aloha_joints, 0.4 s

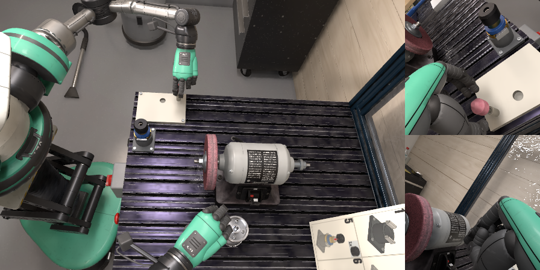R joints 75 47 -46 92 111 -41 -30, 621 -83 231, 32 62 -71, 42 58 70, 0, tips 21 44 80, 17 48 125, 6 44 75, -10 40 66, -22 39 60. L joints 59 78 -35 100 117 -88 -59, 444 334 98, -1 1 -100, -17 99 1, 44, tips 15 -17 124, 24 -76 126, 7 -76 125, -10 -40 66, -21 -39 60. Torso joints 204. Base. Camera 570 -249 893, -2 47 -88, 98 19 8
[1.028, 1.366, -0.604, 1.750, 2.039, -1.540, -1.022, 0.46, 0.015, -0.017, 0.124, 0.024, -0.076, 0.126, 0.007, -0.076, 0.125, -0.010, -0.040, 0.066, -0.021, -0.039, 0.060, 1.311, 0.822, -0.803, 1.607, 1.935, -0.714, -0.527, 0.00, 0.021, 0.044, 0.080, 0.017, 0.048, 0.125, 0.006, 0.044, 0.075, -0.010, 0.040, 0.066, -0.022, 0.039, 0.060, 0.204, 0.000, 0.000, 0.000]

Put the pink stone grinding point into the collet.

[1.003, 1.374, -0.610, 1.755, 2.039, -1.513, -1.039, 0.39, 0.015, -0.020, 0.124, 0.024, -0.073, 0.126, 0.007, -0.072, 0.125, -0.010, -0.040, 0.067, -0.021, -0.039, 0.059, 1.312, 0.822, -0.803, 1.607, 1.935, -0.714, -0.526, 0.00, 0.021, 0.044, 0.081, 0.017, 0.048, 0.125, 0.006, 0.043, 0.074, -0.010, 0.040, 0.066, -0.022, 0.039, 0.060, 0.204, 0.000, 0.000, 0.000]
